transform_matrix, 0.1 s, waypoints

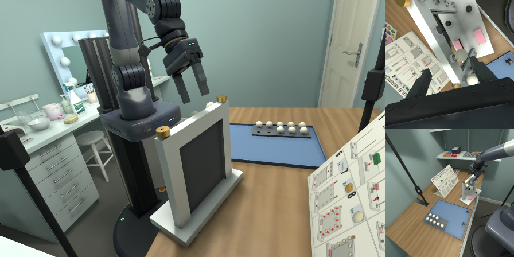R 492 -62 316, 39 -8 -92, -91 12 -40, 79. Base. Camera 843 -413 454, -66 62 -43, 72 68 -12
matrix: -0.146 -0.908 0.393 0.492 -0.989 0.125 -0.080 -0.062 0.024 -0.400 -0.916 0.316; gripper: 0.079
base: 0.000 0.000 0.000

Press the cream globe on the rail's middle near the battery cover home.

matrix: 0.005 -0.989 0.148 0.503 -0.999 -0.010 -0.034 -0.062 0.035 -0.148 -0.988 0.317
base: 0.000 0.000 0.001
